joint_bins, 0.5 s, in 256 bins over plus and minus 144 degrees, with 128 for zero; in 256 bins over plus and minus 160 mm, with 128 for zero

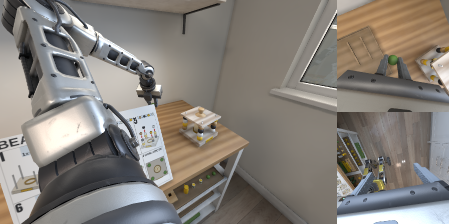R joints 6 138 21 91 -38 109 -163, 305 -352 446, 0 0 -100, 0 -100 0, 110. L joints 19 132 -51 104 -71 41 43, 285 632 180, 24 33 -91, 79 -61 0, 26. Torso joints 367. Base. Head 62 30. Camera 83 80 466, 41 77 -50, 88 -47 0

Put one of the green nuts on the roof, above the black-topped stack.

128 128 128 128 128 128 128 255 125 117 145 123 129 137 105 27 128 128 128 128 128 128
